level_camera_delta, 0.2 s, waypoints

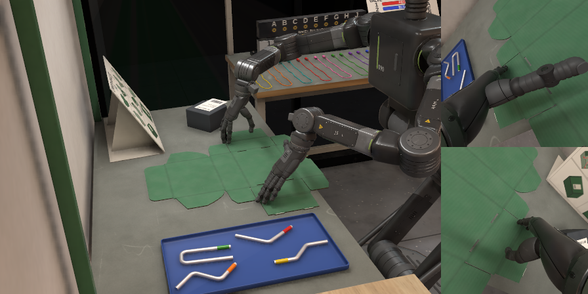R 45 756 1661, 39 91 9, -89 40 -20, 81, tips 21 31 123, 22 120 118, 4 133 117, -14 121 116, -36 121 88. L 165 777 1289, 29 95 7, 93 -30 21, 96, tips 122 -1 31, 26 -141 100, 1 -157 98, -17 -142 100, -36 -121 88. Base. Camera 1646, -3 44 90, 100 6 0

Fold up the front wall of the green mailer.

R533501503500500498498t500500500i500500500m501497502r500500501l500500500 L527500501500501499500t500500500i501497496m504496494r500500500 B500500500
